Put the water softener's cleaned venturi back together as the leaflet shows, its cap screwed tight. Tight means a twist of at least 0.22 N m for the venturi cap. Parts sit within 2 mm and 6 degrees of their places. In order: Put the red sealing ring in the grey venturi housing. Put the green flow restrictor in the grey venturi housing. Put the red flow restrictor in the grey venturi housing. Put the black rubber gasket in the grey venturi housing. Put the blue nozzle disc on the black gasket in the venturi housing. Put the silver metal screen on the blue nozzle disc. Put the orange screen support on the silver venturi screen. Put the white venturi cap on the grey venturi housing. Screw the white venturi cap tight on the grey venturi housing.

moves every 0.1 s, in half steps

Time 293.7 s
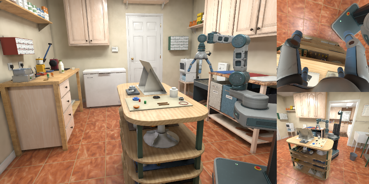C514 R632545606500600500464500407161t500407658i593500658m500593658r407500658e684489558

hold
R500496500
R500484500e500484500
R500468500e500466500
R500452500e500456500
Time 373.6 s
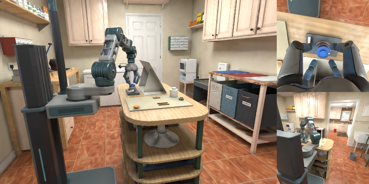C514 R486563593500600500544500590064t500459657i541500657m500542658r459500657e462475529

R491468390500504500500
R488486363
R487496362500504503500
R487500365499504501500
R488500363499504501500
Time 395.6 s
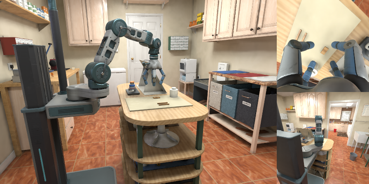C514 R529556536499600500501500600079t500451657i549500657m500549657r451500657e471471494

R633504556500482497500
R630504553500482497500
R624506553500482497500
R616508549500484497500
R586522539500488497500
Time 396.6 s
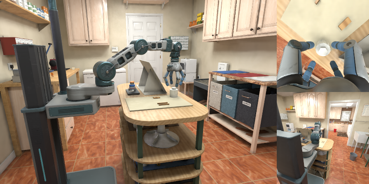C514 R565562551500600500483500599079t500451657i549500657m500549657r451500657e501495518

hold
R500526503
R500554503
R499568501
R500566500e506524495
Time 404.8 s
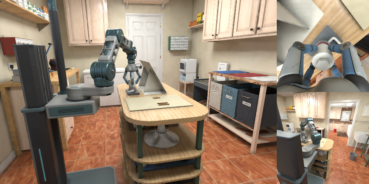C514 R486566594500600500401500487052t500465656i535500657m500536657r464500657e463478530

R500506500i456501474r544501473
Ri456501474r544501473
Ri456501474r544501473
Ri456501474r544501473
R501506499i456501474r544501473
Ri456502474r544502473
Ri456502474r544502474
Ri456502474r544502474
Ri456502474r544502473
R499506499i456502474r544502473
Rt500527488i456502474r544502473
R499506499i456502474r544502473
R497506497i456502474r544502473
R499506496i456502474r544502473
R502506496i456502474r544502473
R504506496i456502474r544502473
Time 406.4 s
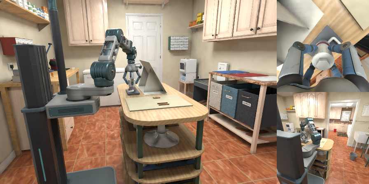C514 R486566594500600500401500487052t500465656i535500657m500536657r464500657e463478529

Ri456502474r544502473
R503506500i456502473r544502473
R501502501i456502474r544502474
R501502504i456502474r544502474
R498502504i456502474r544502474
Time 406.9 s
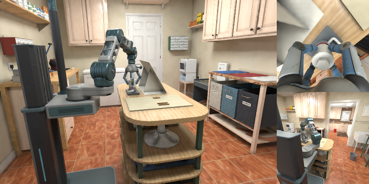C514 R486567594499600500401499488052t500465656i535500657m500536657r465500657e464478530

Ri456502474r544502474
R499502501i456502474r544502474
Ri456502474r544502474
Ri456502474r544502474
Ri456502474r544502474
Ri456502474r544502474
Ri456502474r544502474
R499502501500508500500i456502474r544502474
R499502501499548499500i456502474r544502474
R499502501499592499500i456502474r544502474
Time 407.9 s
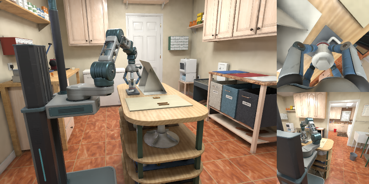C514 R486567594500600500400500501052t500465656i535500657m500536657r464500657e464478530

R499502501500618500500i456502474r544502474
R499502501500622500500i456502474r544502474e500506497
R499502501499622499500i456502474r544502474
R499502501499622499500i456502474r544502474
R499502501500622500500i456502473r544502473
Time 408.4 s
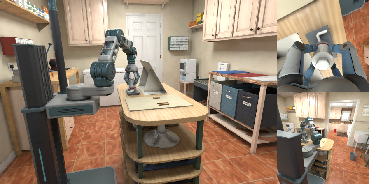C514 R486567594500600500454500589052t500465656i535500657m500536657r464500657e463478530

R499502501500622500500i456502474r544502474
R499502501500620500500i456502474r544502474
R499502501500620500500i456502474r544502473
R499502501500620500500i456502474r544502473
R500502503499622501500i456502474m499454471r544502473
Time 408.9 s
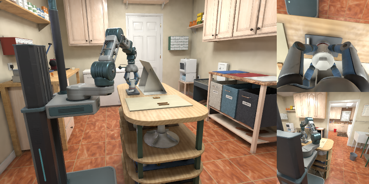C514 R486567594500600501549499587052t500465656i535500657m500536657r464500657e463477530

R500502503499622501500i456502474r544502473e503508503
R499502501500620500500i456502474r544502473
R500502500500620500500i456502474r544502473
R501502501500620500500i456502474r544502473
R500502500500620500500i456502474r544502473
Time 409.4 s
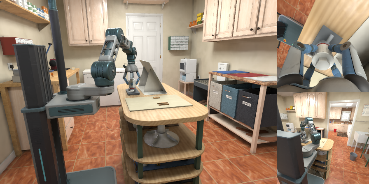C514 R486567594500600500599500485052t500465656i535500657m500536657r464500657e463477530

R500502500500622500500i456502474r544502473
R500502500501622501500i456502474r544502474
R500502500500620500500i456502474r544502474
R500502500500620500500i456502474r544502473
R500502500500614500500i456502473r544502473e501504499
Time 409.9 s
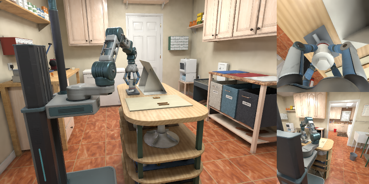C514 R486567594500600500532500405052t500465656i535500657m500536657r464500657e463476531

R500502500500572500500i456502474r544502473
R500502500500528500500i456502474r544502473
Ri456502474r544502474
Ri456502474r544502474
Ri456502474m499454470r544502473
Rt500514495i476501490m500474489r525501490
Rt500499500i499500500m500500501r500500501
Rt500498500i502500500m500502500r498500500
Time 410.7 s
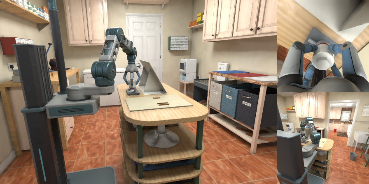C514 R486567594500600500500500400054t500464656i536500657m500537657r464500657e463476531

Rt500496500i504500500m500504500r496500500
Rt500497500r497500499
hold
Rt500498500i502500500m500502500r498500500
Ri502500500m500502500r498500500
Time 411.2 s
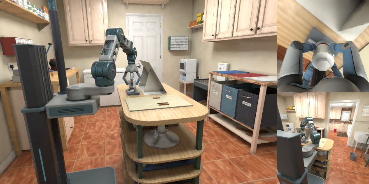C514 R486567594500600500500500400063t500459656i541500657m500541657r459500657e463476531

R500500500500474500500t500498501i502500500r498500501
R500500500500428500500i502500500
R499500501500392500500m500501500
R499498501501380501500t500499500
R500498500501380501500
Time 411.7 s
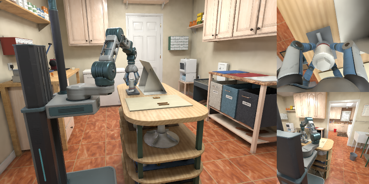C514 R486567594500600500570500429067t500457657i543500657m500543657r457500658e463476531

R501500499500380500500
R500500500500380500500
R499500501500380500500e499506496
R500500500500380500500
R500500497500380500500
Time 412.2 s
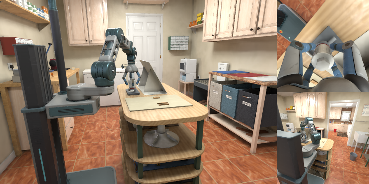C514 R486567594500600500596500529067t500457657i543500657m500543657r457500658e463477530

R500500500500380500500
R500500500500380500500
R499500499500380500500
R499500499500380500500
R500500500500380500500e501508499
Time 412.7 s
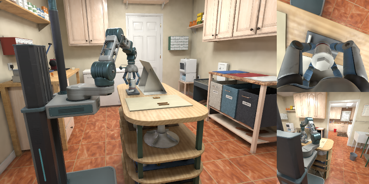C514 R486567594500600501518499598067t500457657i543500657m500543657r457500658e463477530

R500500500500380500500
R501500499500380500500
R500498500499380499500
R500500500499380499500
R500500500500380500500
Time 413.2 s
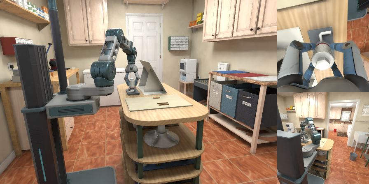C514 R486567594500600500421500561067t500457657i543500657m500543657r457500658e463478530

R500500500500380500500
R500498500500380500500e499506496
R500498500500380500500
R501500499500380500500
R501500501500406500500
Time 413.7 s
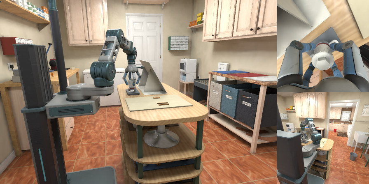C514 R486567594500600500409500460067t500457657i543500657m500543657r457500658e463479530

R499500501500452500500
hold
hold
hold
Rt500512500i489500500m500488500r512500500
R501502499
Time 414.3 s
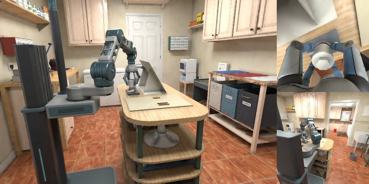C514 R486567594500600500414500449062t500460657i541500657m500540657r460500658e463479530

Rt500511500i489500500m500489500r507500500
R500502500500508500500t500506497i491500497m500491496r510500496
R500504500500548500500t500518492i473500488m500472487r529500487
R500504500500594500500t500529485i457500476m500456475r544500475
R500502500500616500500t500532484i453500472m500453472r547500471
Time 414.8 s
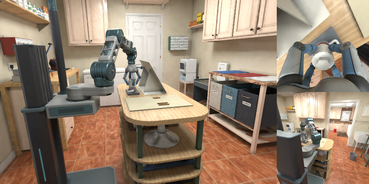C514 R486567594500600500402500480053t500465657i536500657m500536657r465500658e463478530

R499502499500620500500i454500472e500504497
R499502499500622500500m500454471
R499500499500622500500
R497500500499620499500
R497500500499620499500
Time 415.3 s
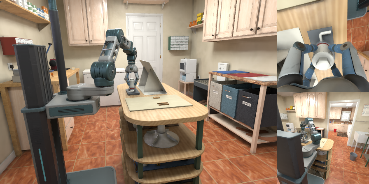C514 R486568594500600500438500578052t500465657i536500657m500536657r465500657e463478530

R497500500500620500500
R497500500500620500500
R499500501500620500500e500502500
R499502501500622500500
R499500501500622500500
